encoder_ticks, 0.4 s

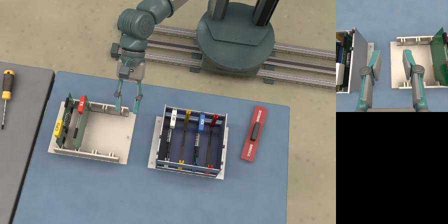R joints 32 98 149 155 28 -58 142, 859 -406 190, 74 0 -67, -1 -100 0, 36. Torso joints 607. Base. Camera 1265 -276 1182, -38 -2 -92, -14 99 4
2416,3162,149,155,2365,1391,3661,36,607,0,0,2048

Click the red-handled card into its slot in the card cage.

2489,3149,180,186,2419,1361,3585,36,607,0,0,2048
